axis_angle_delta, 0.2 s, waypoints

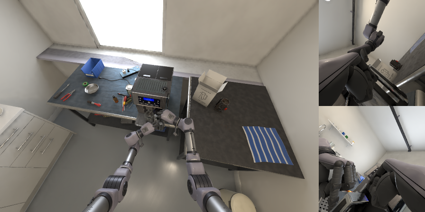R 576 16 234, 44 61 -66, 23 63 74, 0, tips 20 44 80, 20 42 122, 5 43 74, -11 40 66, -27 37 60. L 528 17 161, 58 -60 -55, -11 61 -79, 0, tips 21 -44 81, 20 -45 124, 5 -43 74, -11 -40 66, -27 -37 59. Base. Head 1 59. Camera 228 1 960, 52 1 -86, 1 -100 0

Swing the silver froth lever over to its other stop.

right position: 0.3 0.7 0.0; rotation: 0.93 -0.35 0.14 0.1; thumb: 0.0 0.1 0.0; index: 0.0 0.6 0.3; middle: 0.0 0.0 0.0; ring: 0.0 0.0 0.0; little: 0.0 0.0 0.0
left position: 0.0 -0.1 0.0; thumb: 0.0 0.0 0.0; index: 0.0 -0.4 0.1; middle: 0.0 0.0 0.0; ring: 0.0 0.0 0.0; little: 0.0 0.0 0.0
base: 0.0 0.0 0.0
head: 0.2 0.0
